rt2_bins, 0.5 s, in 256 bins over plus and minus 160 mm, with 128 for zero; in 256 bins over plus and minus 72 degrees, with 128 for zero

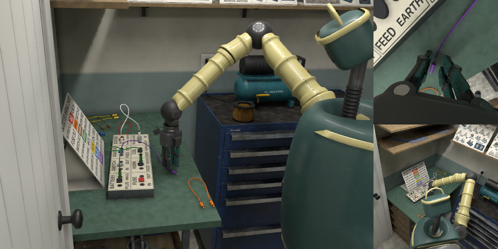R 695 -131 43, -1 1 -100, -36 -93 0, 26. Base. Camera 31 1132 813, 39 -84 -38, -90 -44 4

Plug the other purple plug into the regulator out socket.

0 128 128 111 128 128 127 196 128 128 128
